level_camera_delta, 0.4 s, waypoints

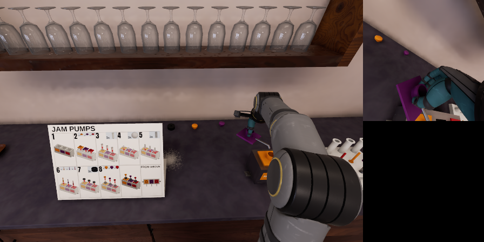R 282 468 511, -2 100 -8, 39 8 92, 26, tips 13 18 104, 18 56 105, 4 57 106. Base. Camera 661, 0 63 78, 100 0 0

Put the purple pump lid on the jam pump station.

R601488468497542499485t500514497i499492498m500494498 B500500500
